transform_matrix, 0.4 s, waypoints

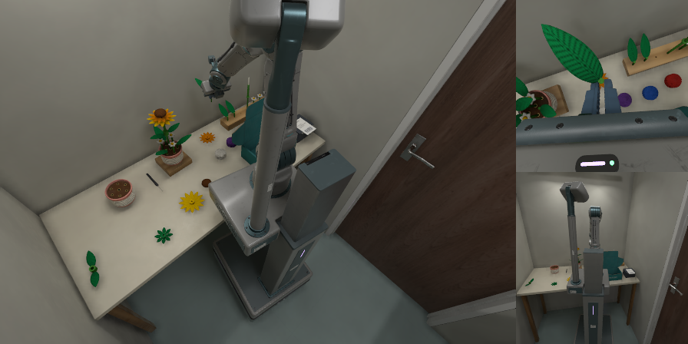R 497 27 312, 55 -4 -83, -6 -100 1, 7. Base. Camera -379 415 1019, 48 -38 -79, -54 -84 8
matrix: 0.832 -0.056 0.552 0.497 -0.039 -0.998 -0.042 0.027 0.554 0.013 -0.833 0.312; gripper: 0.007
base: 0.000 0.000 0.000

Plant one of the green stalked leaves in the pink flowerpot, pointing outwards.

matrix: 0.804 0.312 0.507 0.439 0.265 -0.950 0.163 0.150 0.532 0.003 -0.847 0.377; gripper: 0.004
